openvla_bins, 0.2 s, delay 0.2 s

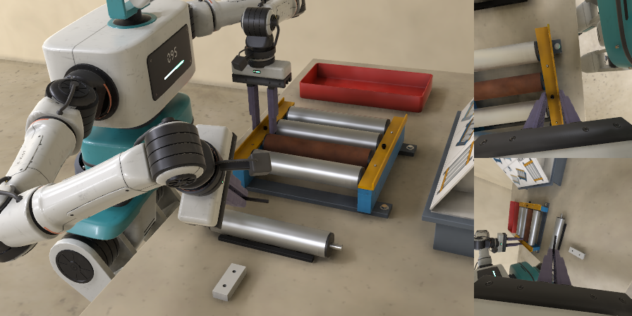R 1 60 919, 28 25 93, -17 96 -21, 5. L 66 -75 1429, 8 85 51, -90 -16 40, 32. Base. Camera 755, -8 -86 -51

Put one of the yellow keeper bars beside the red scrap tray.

128 128 128 128 128 128 1 127 119 123 128 128 128 0 128 128 128
